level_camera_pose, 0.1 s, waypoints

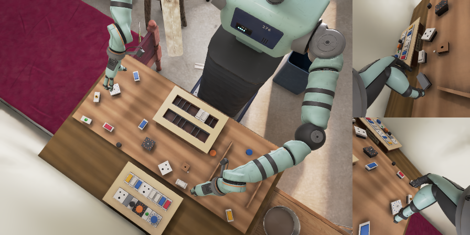R -230 934 391, 0 100 0, -55 0 -83, 81, tips 13 -10 103, 18 89 104, 3 90 105. L 98 1029 -33, 3 99 -13, 96 0 26, 38, tips 13 -5 104, 13 -74 106, 5 -36 62. Base. Camera 1107, 0 97 24, 100 0 0
R442733348500600500445500417081t500500500i500500500m500500500 L524757242503599487596500526038t500500500i500500500m500500500 B500500500

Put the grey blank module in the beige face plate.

L524759242503599487597500526037i500501500m500499500
